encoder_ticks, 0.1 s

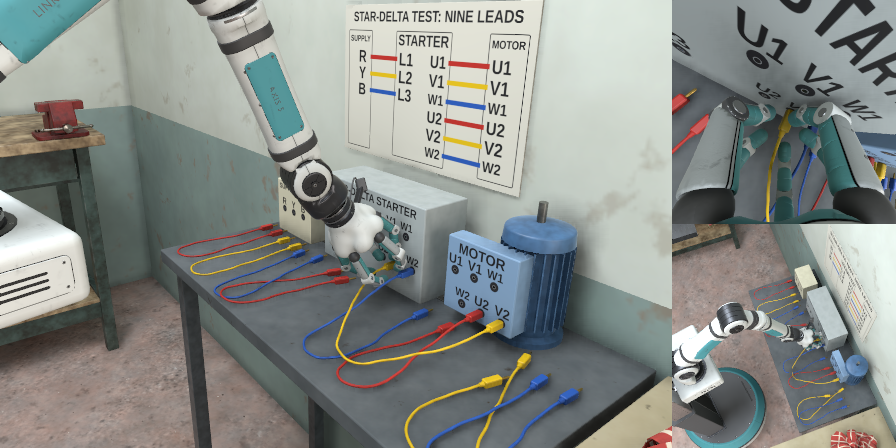R joints 8 44 111 18 -16 96, 692 -109 66, 62 -17 -77, -48 -86 -19, 42, tips 0 -30 146, 20 -6 144, 17 22 146, -17 24 146, -28 -10 147. Torso joints 718. Base. Camera -56 -674 493, 69 63 -35, 68 -74 0
2139,2553,3308,2254,1869,3139,42,0,-30,146,20,-6,144,17,22,146,-17,24,146,-28,-10,147,718,0,0,2048

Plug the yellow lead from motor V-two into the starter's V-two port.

2139,2549,3313,2252,1867,3142,46,0,-30,146,45,-14,150,18,25,147,-18,25,146,-28,-10,147,718,0,0,2048
